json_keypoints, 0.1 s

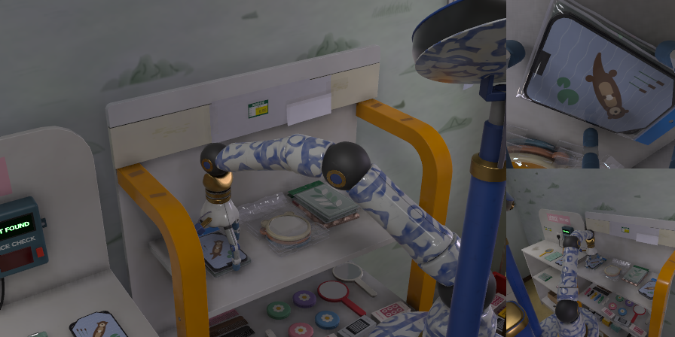R 561 279 29, 1 -1 -100, 100 -1 1, 124, tips 0 -70 147, 60 35 147, -60 35 146. Base. Camera -607 900 950, 75 -46 -47, -53 -85 -2
{"arm": {"points": [560.0, 280.1, 148.7, 489.1, 279.8, 28.1, 632.9, 279.0, 29.4], "thumb": [0.0, -70.4, 146.6], "index": [60.3, 34.9, 146.8], "middle": [-60.4, 34.9, 146.4]}, "base": [0.0, 0.0, 0.000]}

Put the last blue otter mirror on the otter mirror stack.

{"arm": {"points": [559.7, 279.7, 144.9, 497.7, 279.3, 24.4, 623.9, 278.8, 25.5], "thumb": [0.0, -63.7, 146.6], "index": [51.1, 29.5, 146.8], "middle": [-50.1, 29.6, 146.3]}, "base": [0.0, -0.1, 0.000]}
